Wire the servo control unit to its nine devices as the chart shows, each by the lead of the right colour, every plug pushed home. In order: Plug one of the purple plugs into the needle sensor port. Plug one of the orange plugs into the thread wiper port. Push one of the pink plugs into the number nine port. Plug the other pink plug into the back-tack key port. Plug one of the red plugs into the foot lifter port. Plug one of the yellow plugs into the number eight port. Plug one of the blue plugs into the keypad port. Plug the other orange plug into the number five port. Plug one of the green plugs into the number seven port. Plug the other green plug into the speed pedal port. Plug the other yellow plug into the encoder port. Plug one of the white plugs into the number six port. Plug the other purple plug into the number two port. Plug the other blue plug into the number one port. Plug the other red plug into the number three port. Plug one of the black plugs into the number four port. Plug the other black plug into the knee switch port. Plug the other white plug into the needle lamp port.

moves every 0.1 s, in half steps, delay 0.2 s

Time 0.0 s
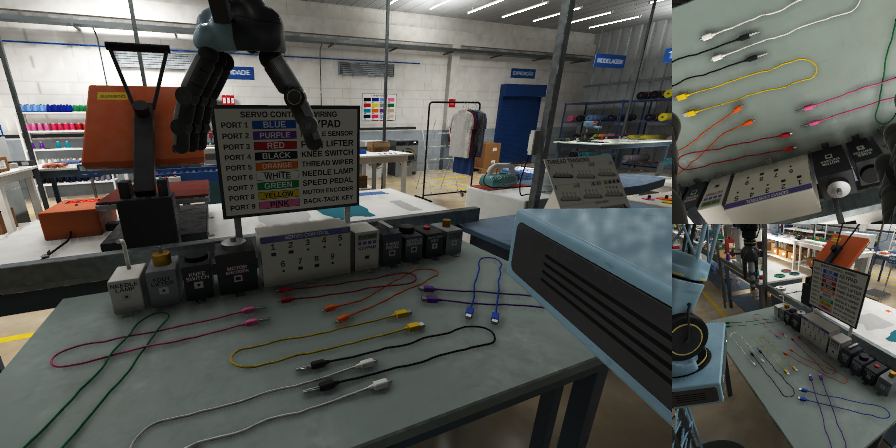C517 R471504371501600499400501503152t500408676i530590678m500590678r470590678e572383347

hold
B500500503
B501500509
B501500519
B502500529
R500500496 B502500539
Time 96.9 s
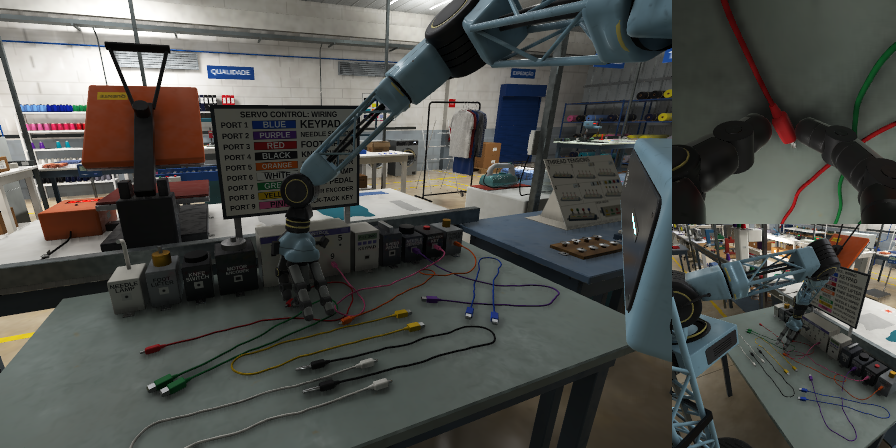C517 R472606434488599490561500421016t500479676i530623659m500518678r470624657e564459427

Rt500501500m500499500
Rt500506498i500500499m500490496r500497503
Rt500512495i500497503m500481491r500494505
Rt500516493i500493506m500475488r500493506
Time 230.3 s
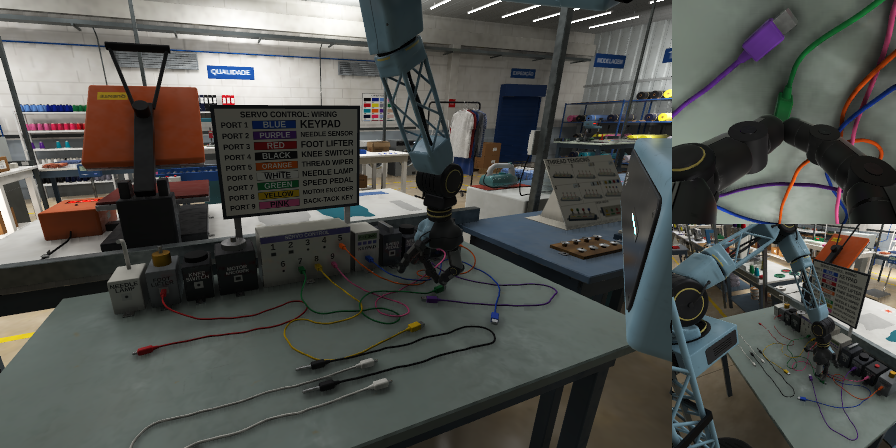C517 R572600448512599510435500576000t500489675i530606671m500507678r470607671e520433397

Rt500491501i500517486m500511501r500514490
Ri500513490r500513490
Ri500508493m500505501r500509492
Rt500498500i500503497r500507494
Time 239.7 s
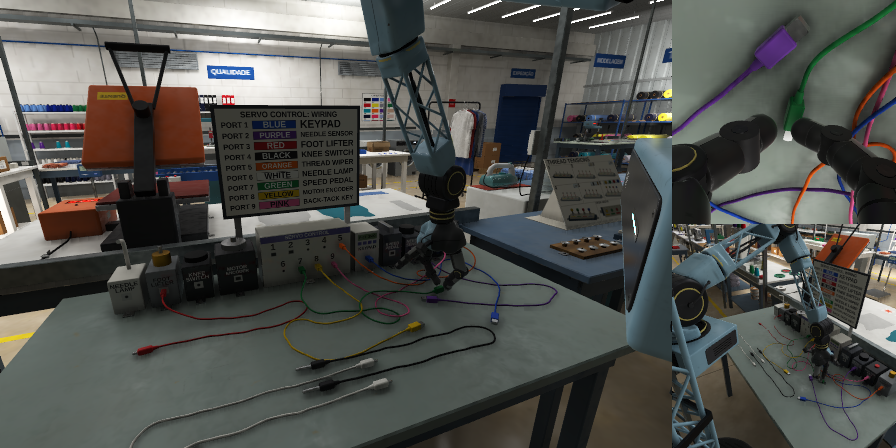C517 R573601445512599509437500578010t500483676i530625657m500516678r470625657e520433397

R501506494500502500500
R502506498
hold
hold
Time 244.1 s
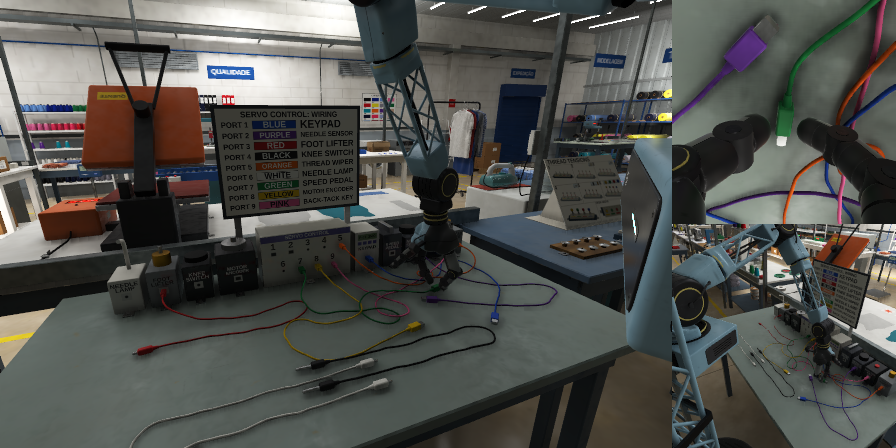C517 R570602449512599510440500580020t500478676i530625657m500520679r470625657e518436397

R508494487
R508498485
R508500487
R508502487
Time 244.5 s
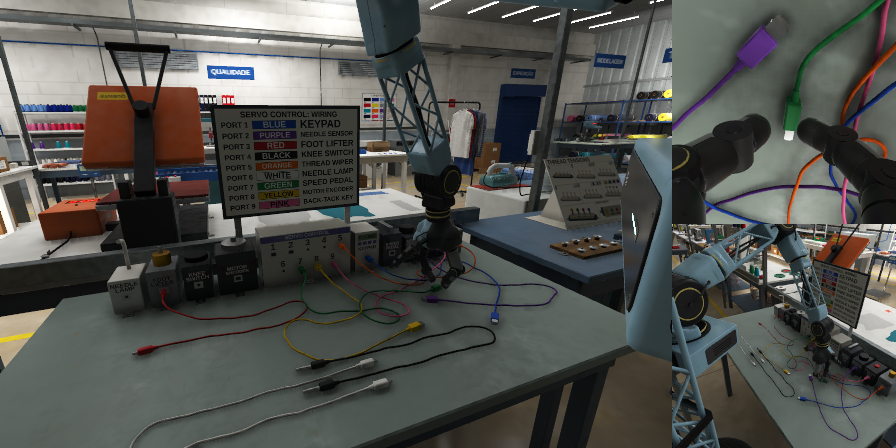C517 R571600447512599510440500580020t500478676i530625657m500520679r470625657e519433396

R507506489
R503510494
hold
hold
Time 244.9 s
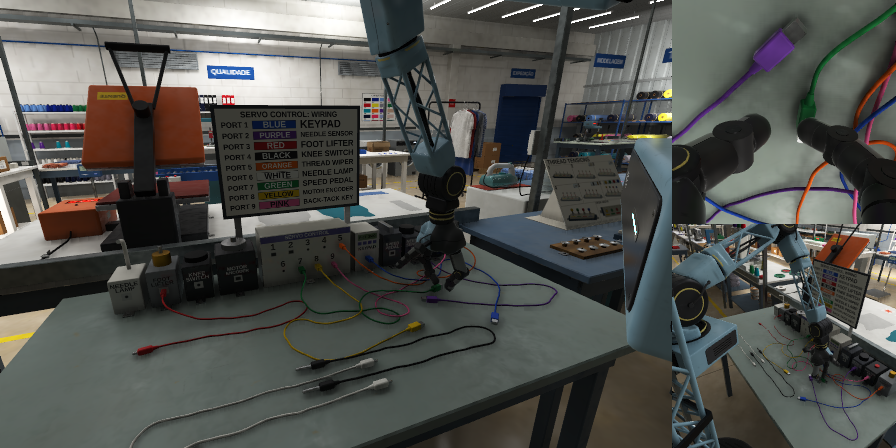C517 R573602445512599510440500580019t500478676i530625657m500520679r470625657e520433397

hold
R502504498
R503506496
R505506491
R507506489
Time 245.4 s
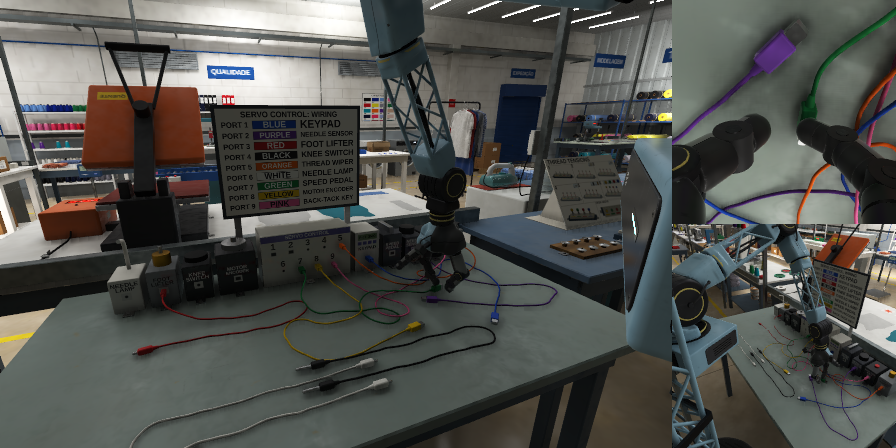C517 R573602444512599510440499580019t500478676i530625657m500520678r470625657e520433398

R507504489
R505502491m500502500
R505498491
R507498491
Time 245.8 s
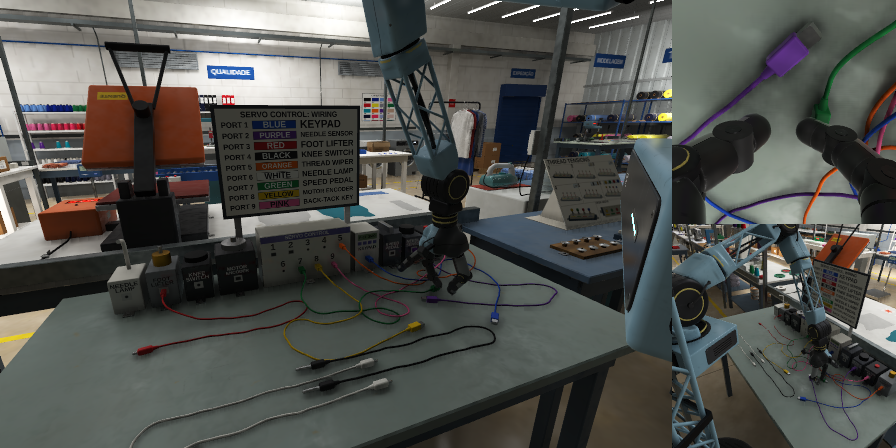C517 R574602443512599510440499580019t500478676i530625657m500520678r470625657e521433398

R507500491
R507500491
R505500491
R505500491
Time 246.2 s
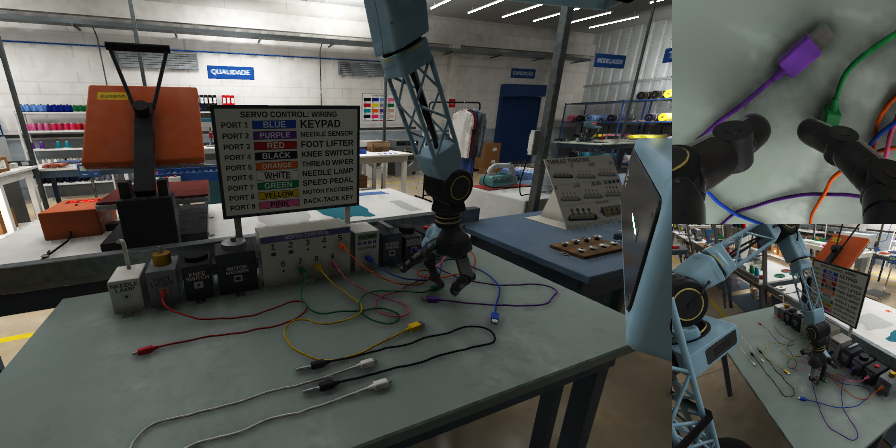C517 R575602440512599510440500580020t500478676i530625657m500521678r470625657e521433398

R503498494
R504494498
R502490498
R502490498
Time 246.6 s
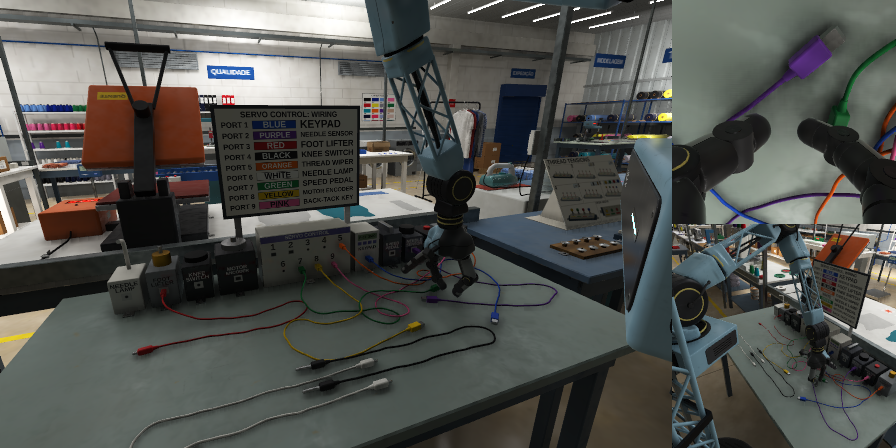C517 R576602439512599510440500580020t500478676i530625657m500521678r470625657e522432398

hold
hold
R500500500
hold
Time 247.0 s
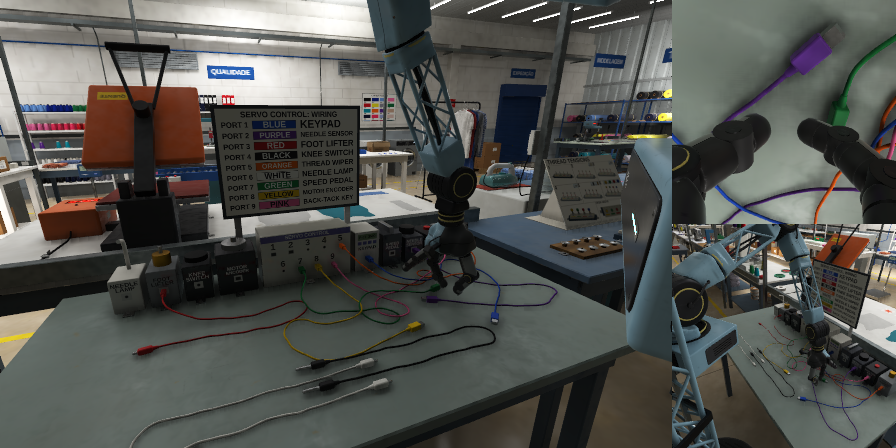C517 R576600439512599510440500580020t500478676i530625657m500521678r470625657e522431398

Rt500502500m500499500
R498498500506498503500t500505500m500495500e496500497
R496494502511498509500
R495494505516496512500t500501500m500499500
R495498507520494516500t500506498i500498501m500492497r500498502
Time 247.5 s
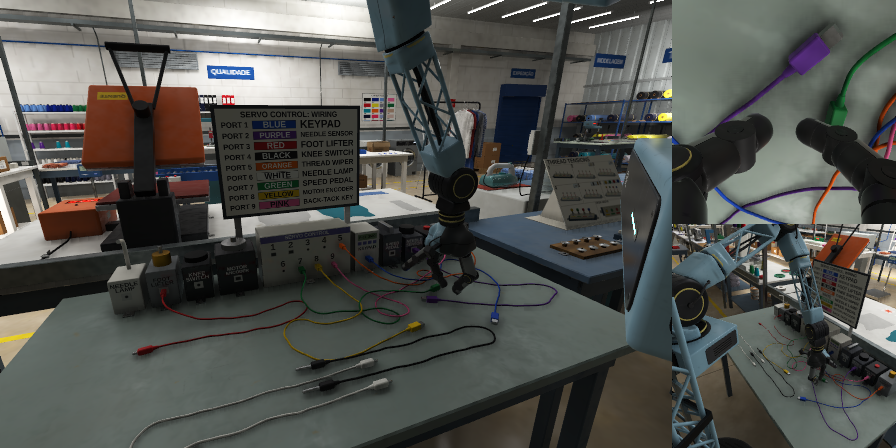C517 R576600439510599514439495579013t500481676i530625657m500517678r470625657e521431397

R493500509522494517500t500501500i500499500m500499500r500499500
R493500509522494517500t500504499i500499501m500495499r500499501
R495500511522494517500t500507498i500495504m500491497r500496503e473550497
R495502509520494518500t500499500i500501499m500502501r500504496e482550504
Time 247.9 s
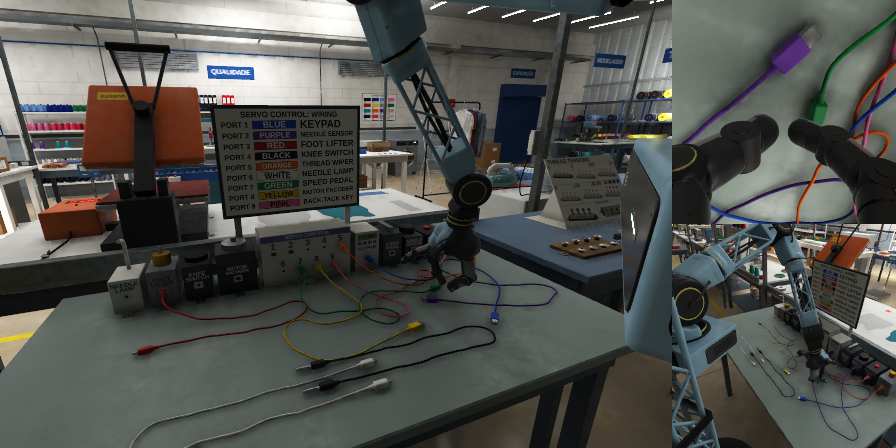C517 R574599441498596528438477575007t500484675i530623658m500514677r470622660e514438395

R491502509520494518500t500497501m500504502r500503497e491546509
R493502511520494518500e498538514
R495502509514496512500e506532513
R499500504507498507500
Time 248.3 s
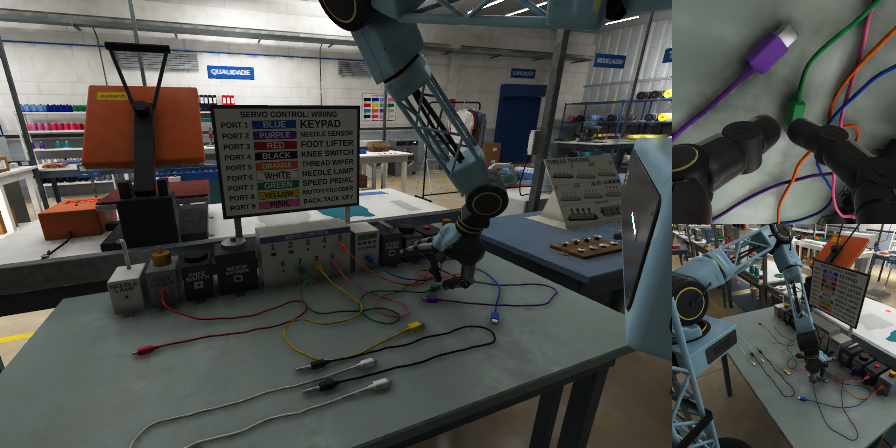C517 R573599444485590541438460568007t500484675i530624657m500514678r470624657e512447396

hold
hold
hold
hold
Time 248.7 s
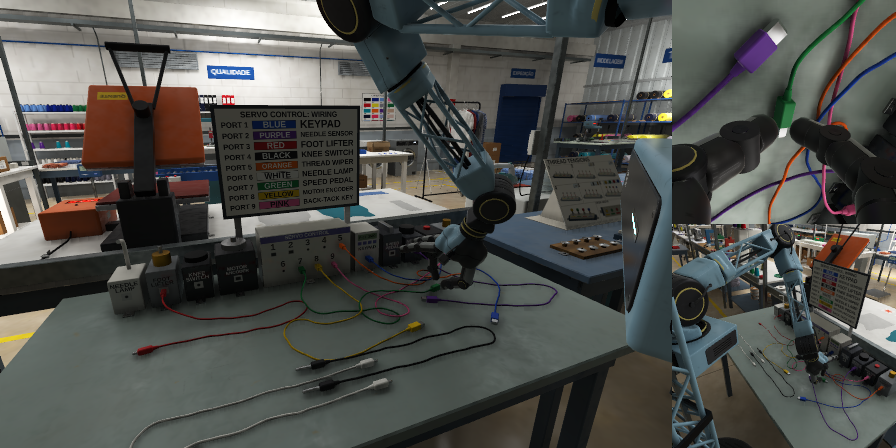C517 R572599445482588543439456566009t500483676i530624657m500515678r470624657e512449397

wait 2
R500504500498500498500
R500508500
R498510500498500498500
R500510500496498497500
R500510500496498497500
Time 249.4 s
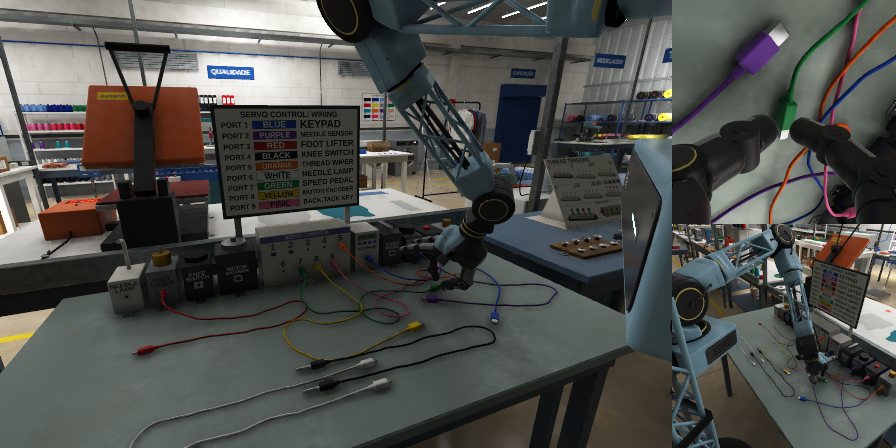C517 R572600445483589542439457566009t500483676i530624657m500515678r470624657e512449397

R500510500
R500510500498500498500
R500508500
R498506502500500500500
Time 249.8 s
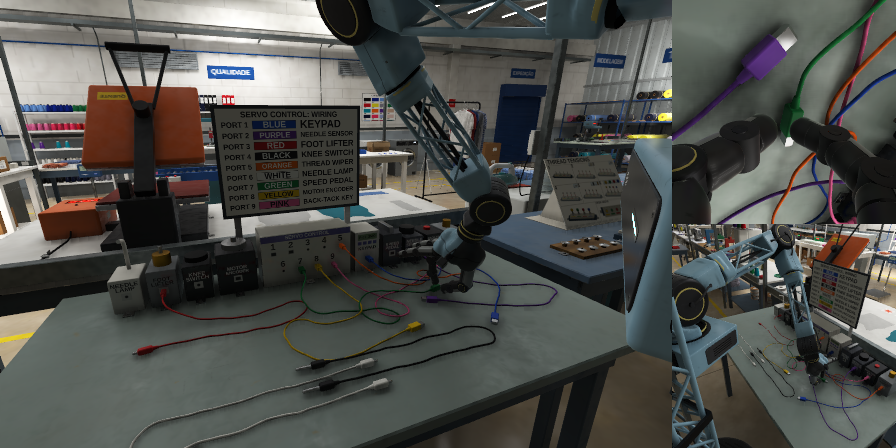C517 R572603444484590540438459567009t500483676i530624657m500515678r470624657e512450398

R497504504502500502500
R495502509504500503500
R493502509505500505500
R493502509m500502501
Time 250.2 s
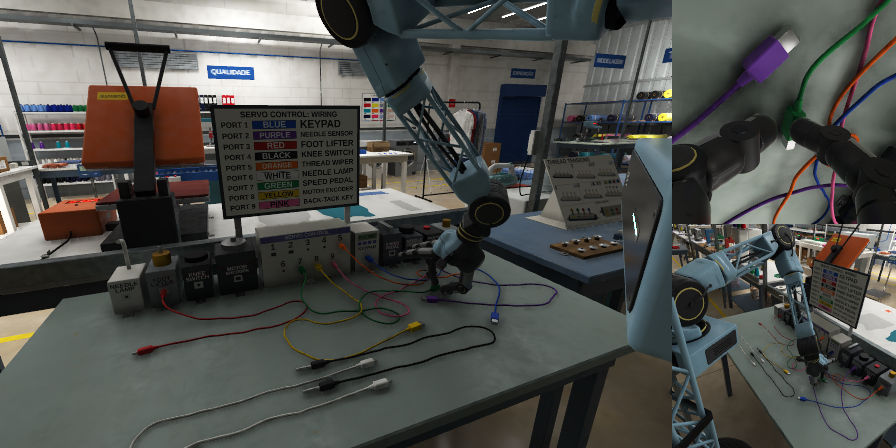C517 R572603445484590540438459566008t500483676i530624657m500514677r470624657e512451398

R493502509502500502500
R495502509
R493500509498500498500
R493500509496500497500
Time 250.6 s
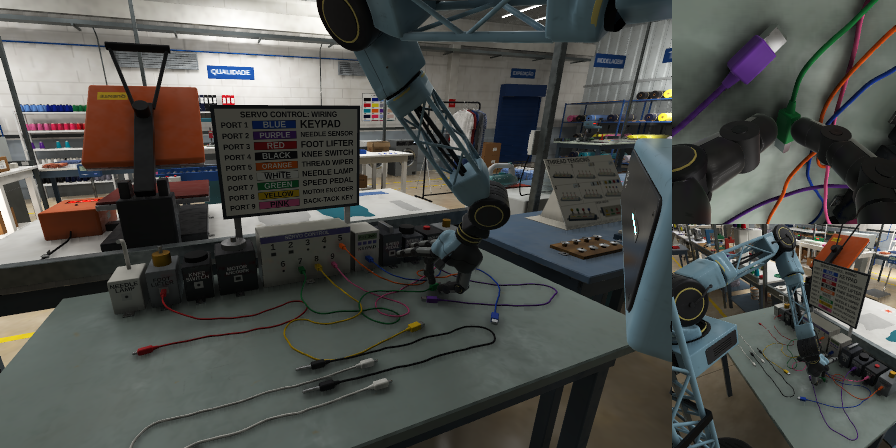C517 R571604447482589542439456566010t500483676i530624657m500516678r470624657e513452398

R493500509493500495500m500499500
R493502507489500491500
R493502509486500488500e495478489
R491502511486500486500e495476489
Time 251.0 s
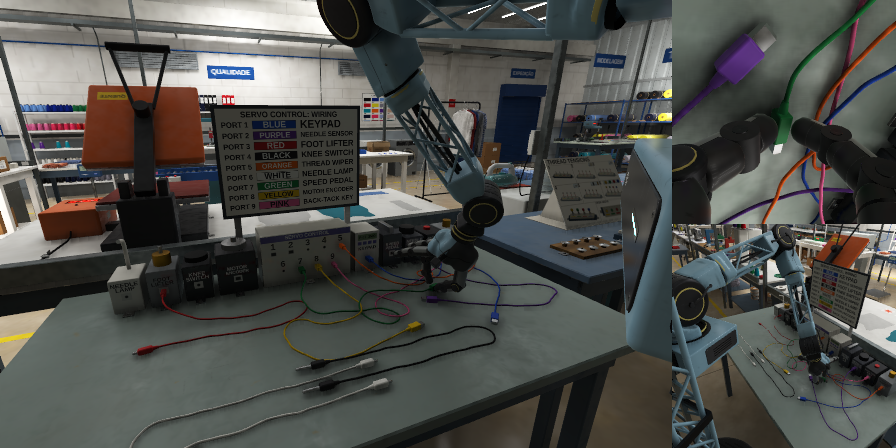C517 R569604449484591539437460567009t500483676i530624657m500516678r470624657e513448398

R491502509486500484500
R495500507491500489500
Rm500500499
R500500502
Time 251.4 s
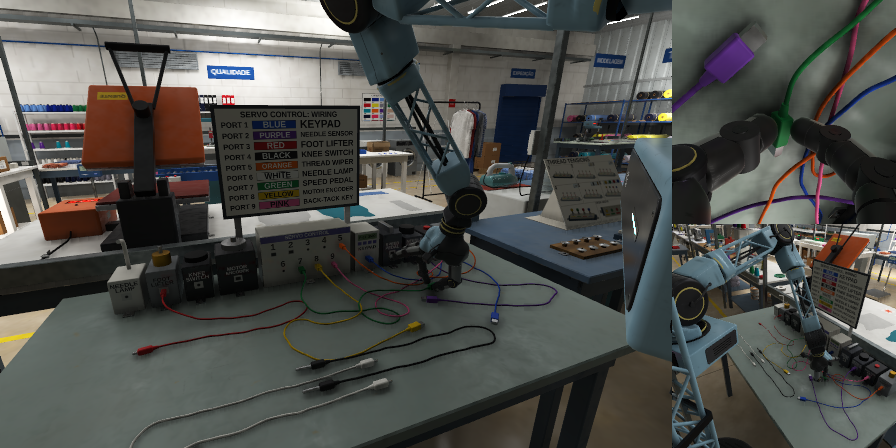C517 R568604450494595530434473570009t500483676i530624657m500515678r470624657e513444396

hold
hold
hold
R500502498493500495500t500495500m500504500
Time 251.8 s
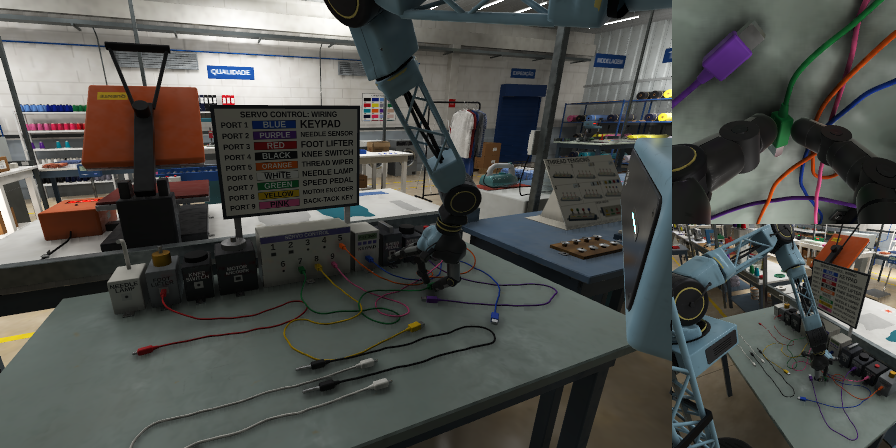C517 R568604450494595529434475571010t500482676i530624657m500515678r470624657e513444396

R498504500489500491500t500494500m500505500
R498504502487502490500t500493500m500505500
R500504502486502488500m500502501
R500504500486502488500
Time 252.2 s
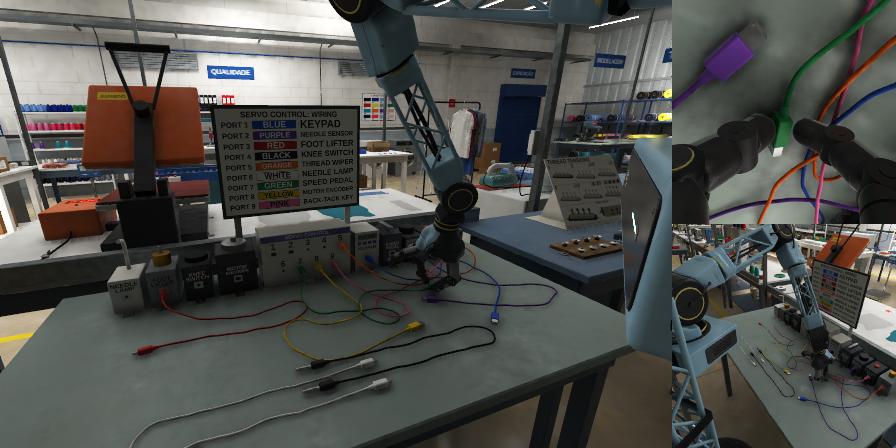C517 R568605450498597524433481572015t500481675i530624657m500519678r470624657e516440397

R498502502486500488500t500495501m500499500
R498504502486500488500t500496502e509496505
R499504504489500489500
R498502502493502493500e483514492
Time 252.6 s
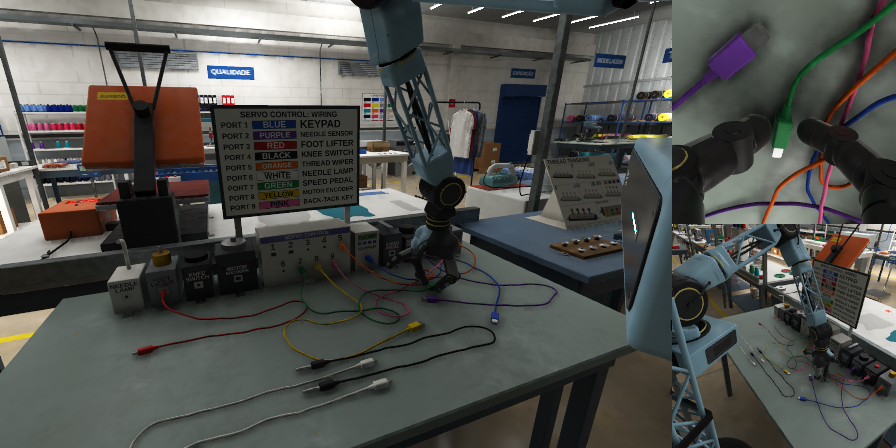C517 R568605450506599516433492573019t500478675i530624657m500520678r470624657e521436400

R500502500
Rt500499501
Rt500500501
Rt500501500m500499500
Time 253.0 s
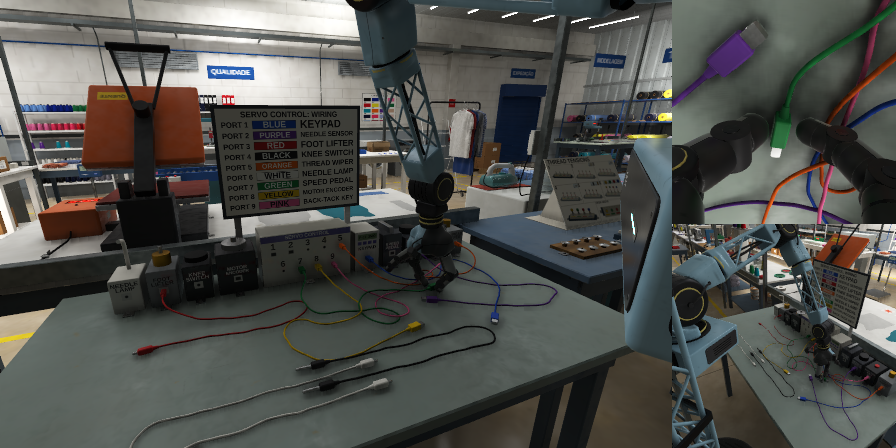C517 R568605451511599511433500574020t500476676i530624657m500520678r470624657e519438399

R500502500t500505500m500495500
Rt500506499
Rm500495500
Rt500506500m500495500
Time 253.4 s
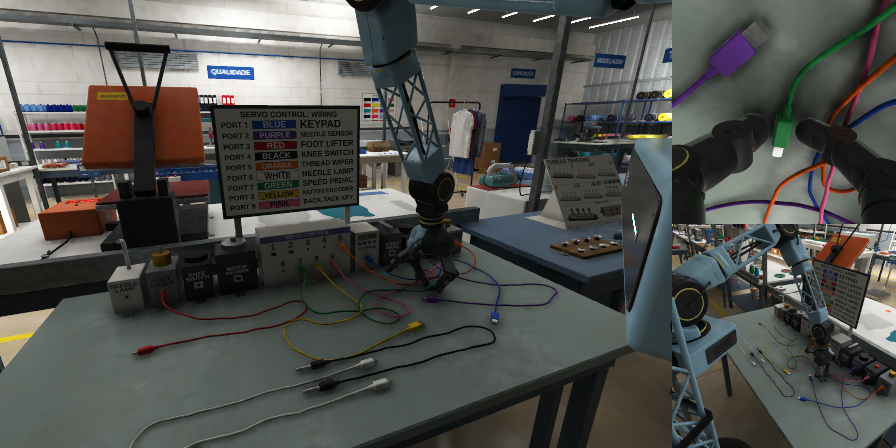C517 R568605451512599511433500574016t500478676i530624657m500517678r470624657e519438398

Rt500501500m500499500
Rt500507497i500498502m500489495r500497503
Rt500514493i500495504m500478489r500493506
Rt500519491i500493506m500471485
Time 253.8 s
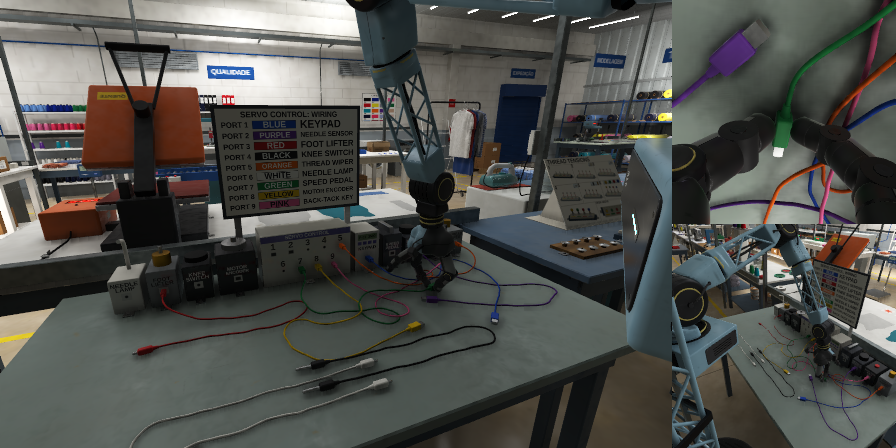C517 R568605451511599511433500574010t500481676i530624657m500515679r470624657e519438398

Ri500492506r500492506
Rt500518492i500492506r500492506
Ri500492506r500492506
Ri500492505r500492505
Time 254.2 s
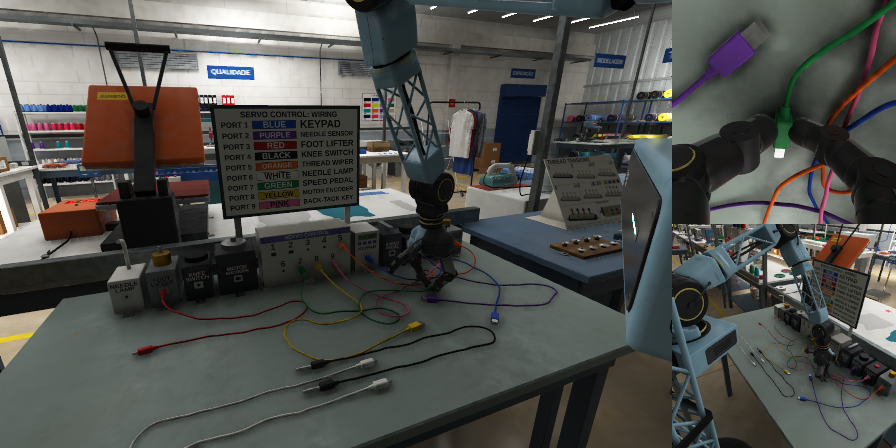C517 R568606451511599511433500574007t500483675i530618662m500513677r470617663e519438399

Ri500492505r500492505
Ri500492505r500492505
R500498500i500492504r500492505
R500486500i500492504r500493504
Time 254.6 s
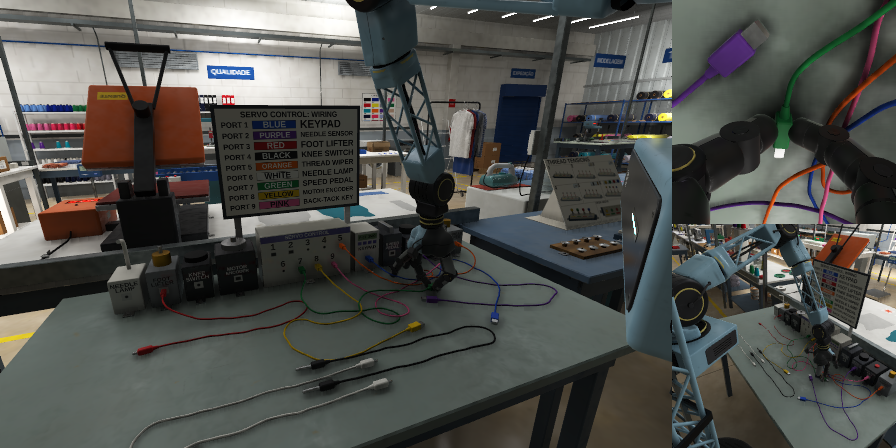C517 R568606451511599511433500574007t500483675i530607669m500513677r470606671e519438399

R498470500500498500500i500493504r500496502
R490454501500494500500
R476446501498490500500i500496503r500498500
R456440503498478498500
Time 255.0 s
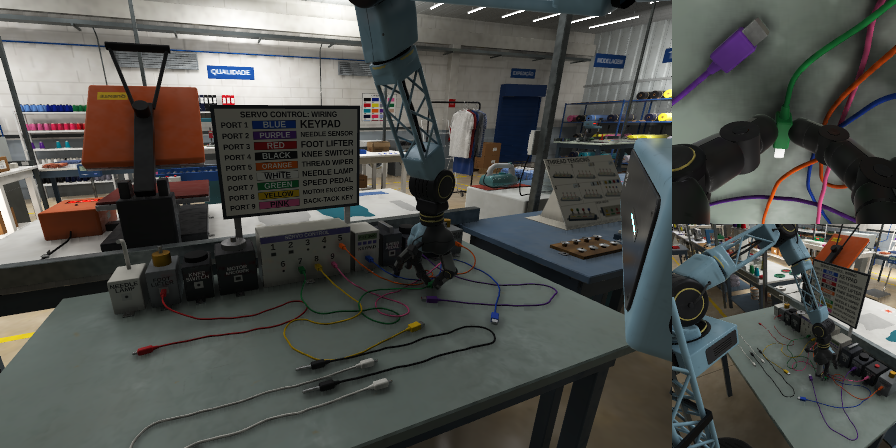C517 R568603451511599511433499574007t500483675i530599674m500513677r470599675e519436397

R436438506500466498500r500497501e480450452
R424440505500456500500e486448453
R420446504500452500500e486452455
R415454496500450500500
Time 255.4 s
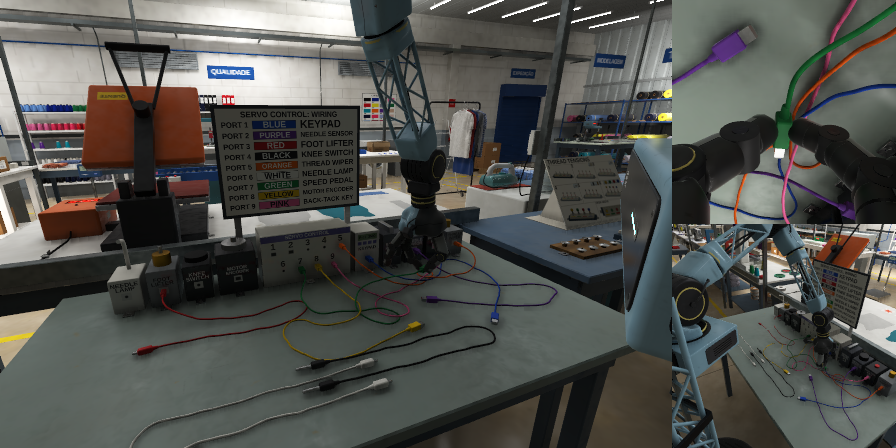C517 R559591452510599512422500563007t500483675i530595676m500513677r470597675e515426389

R412462489500448500500
R417472478500446500500
R420480472500446500500
R425488465500448500500e516464484
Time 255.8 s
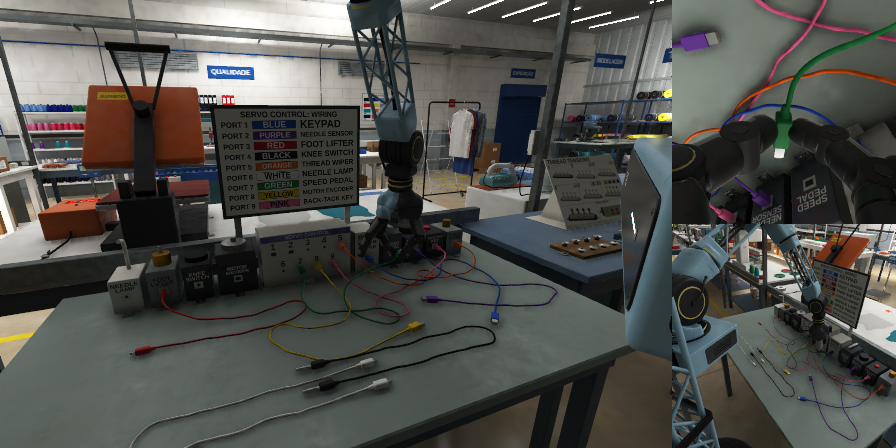C517 R542581451505599515405500531007t500483675i530595677m500513677r470595676e513417380

R426494459500448502500e521466491
R430498458500448502500e521470493
R434500458500446500500e518476496
R434498458500446500500
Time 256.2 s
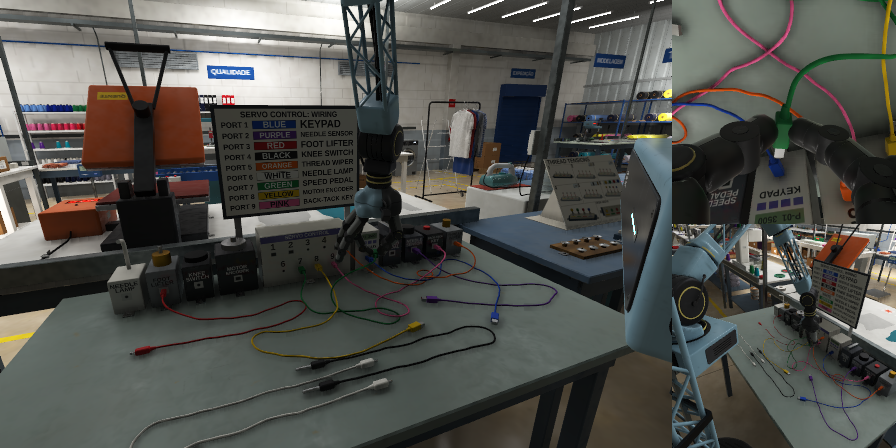C517 R524578443498599515401500488007t500483675i530595677m500513677r470595676e515408375

R436498457498448502500
R437500459498448502500
R437500459500448502500
R437500459500446500500
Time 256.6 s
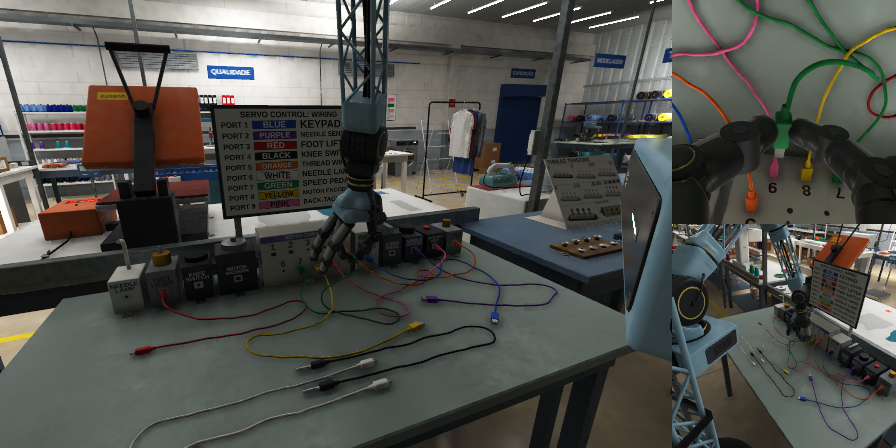C517 R512578435493599514411500455007t500483675i530595677m500513677r470595676e517405374

R437498459500448500500
R437500459498448500500e502496498
R437500459498448502500e502498500
R437498461500446502500e495500495
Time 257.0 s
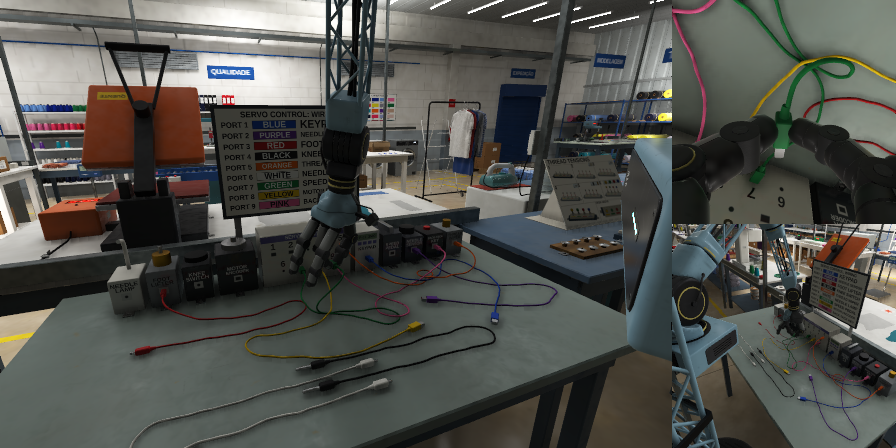C517 R496578426488599509438500422007t500483675i530595677m500513677r470595676e517404373

R434498458500446502500e489502489
R432502456500448500500e485506490
R436506457500448500500e483510490
R436510455500448502500e481514492
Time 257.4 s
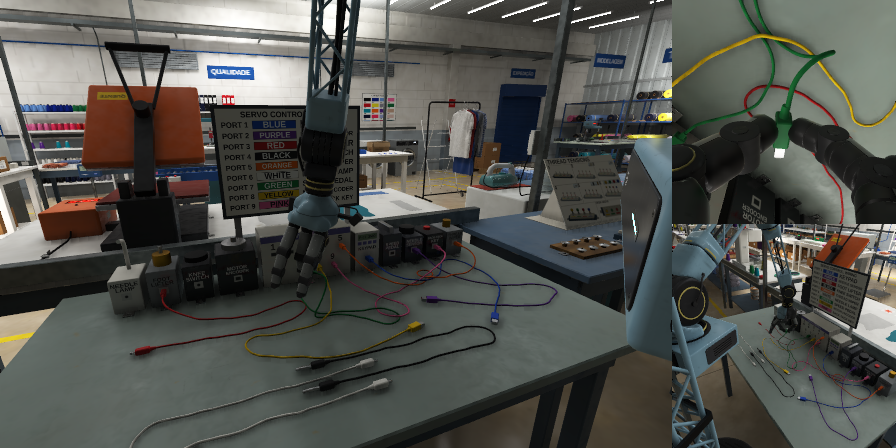C517 R483578417485599504472499404007t500483675i530595677m500513677r470595676e515404370

R437516449498448502500e479518493
R435520448500446500500e475524495
R437526445500446500500e471528492
R438532441500448502500e459534481
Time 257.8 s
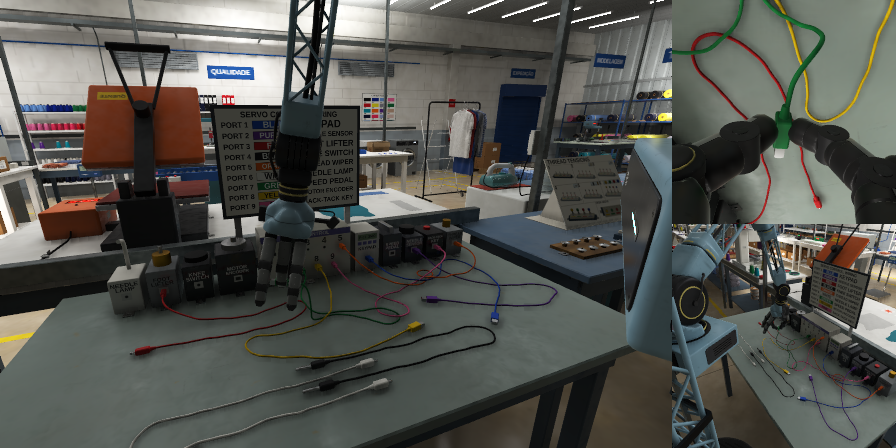C517 R471580408484599498505499400007t500483675i530595677m500513677r470595676e511407369

R440540437500448502500
R438544435500450502500e447544466
R440546437500452500500e449546466
R444548438500456500500e452550470
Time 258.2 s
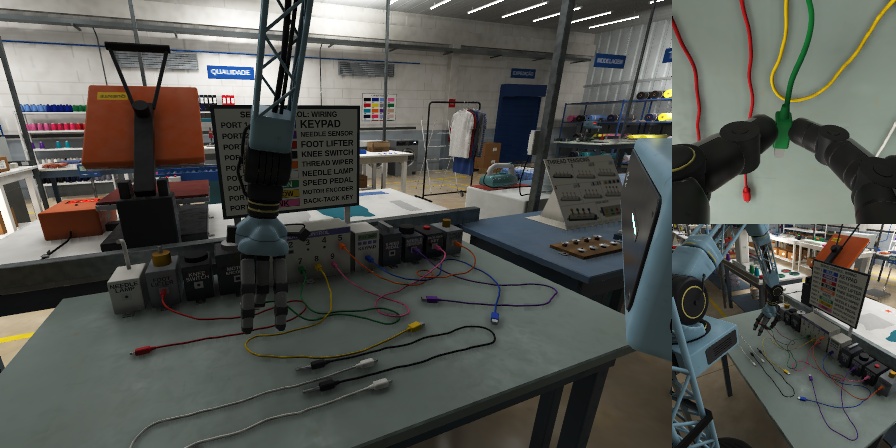C517 R458587396486599492543499410007t500483675i530595677m500513677r470595676e503414365

R451548446500464502500e456550469
R463548460500476502500e463546476
R475544473500488502500e475540491
R488536487500494500500e486532504
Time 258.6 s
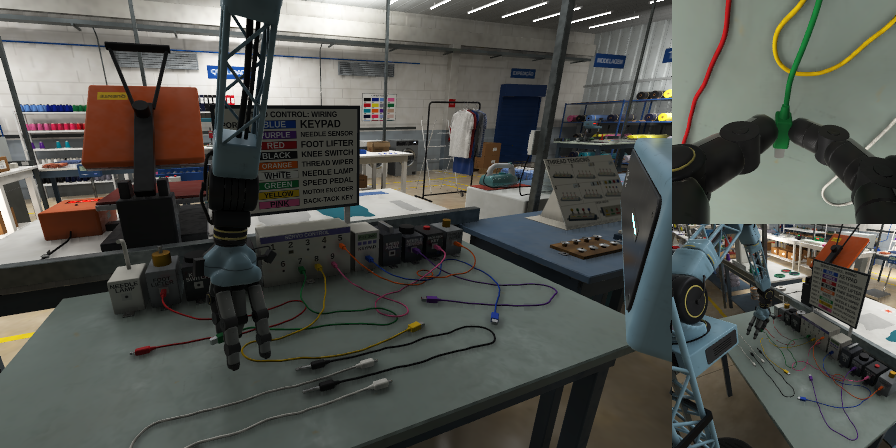C517 R447597384489599488569499428007t500483675i530595677m500513677r470595676e493424357

R498526496e495522509
R502514500
hold
hold
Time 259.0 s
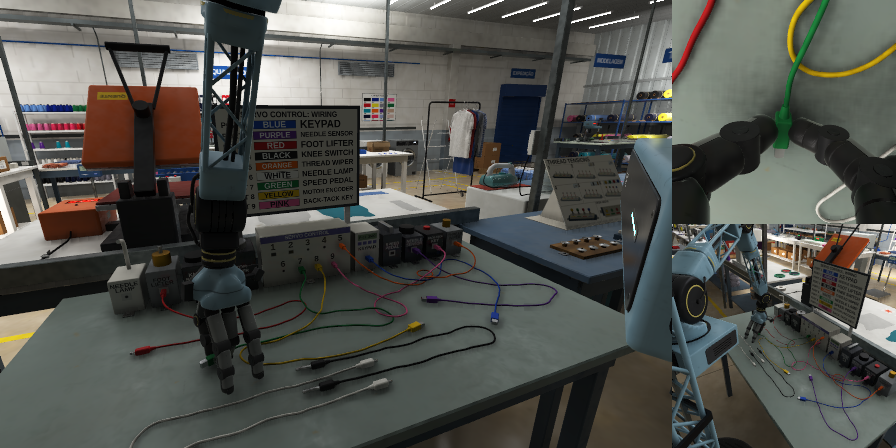C517 R443605380490599487574499432007t500483675i530595677m500513677r470595676e489432357

Rt500513495m500478490
Rt500505498m500492497
Rt500499500m500501500
hold
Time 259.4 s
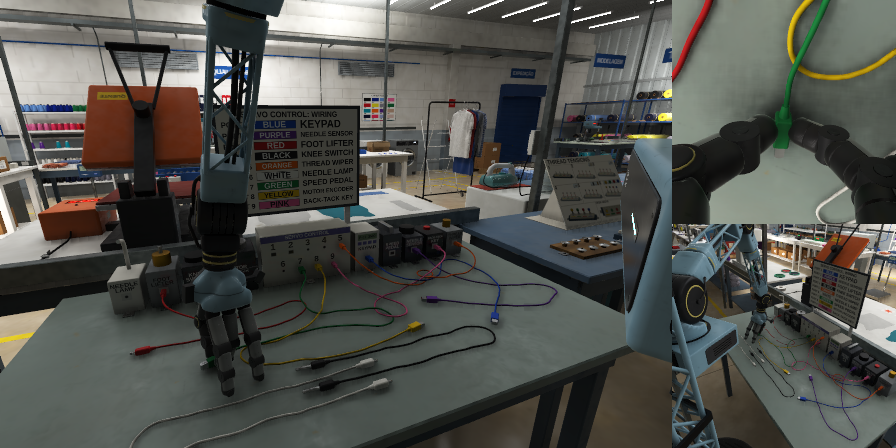C517 R443605380490599488574499432007t500483675i530595677m500513677r470595676e489432357

Rt500499500
Rt500499500m500500499
Rt500497500m500502500
Rt500494500i500510495m500507500r500510495
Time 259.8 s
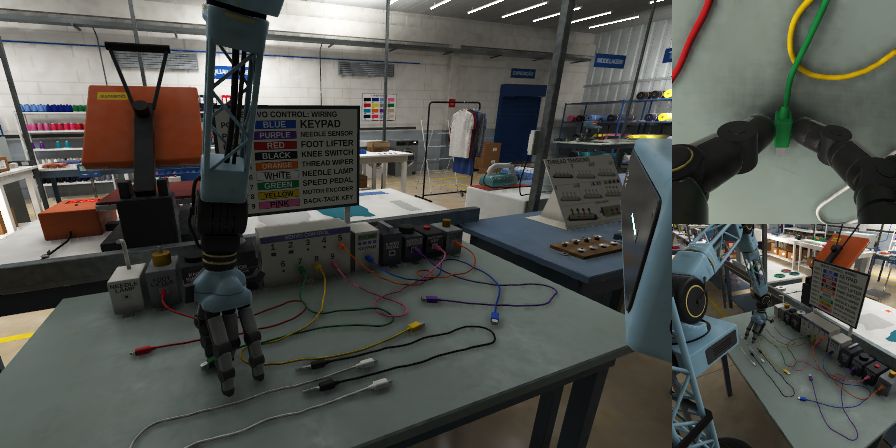C517 R443605380490599488574499432011t500481675i530595677m500516678r470595676e489431357

Rt500494500i500517491m500507500r500517491
Rt500496500i500521487m500505500r500517490
Ri500517488r500516489
Ri500510492r500514490
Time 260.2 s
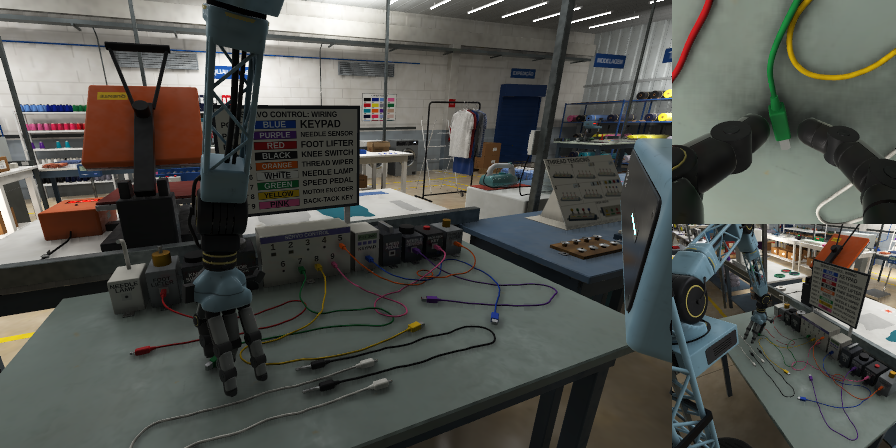C517 R443605380490599488574499432023t500476675i530611668m500522678r470610669e489431357

Ri500509493r500510492
Ri500505496r500506495
Ri500505495
R500498500i500503497
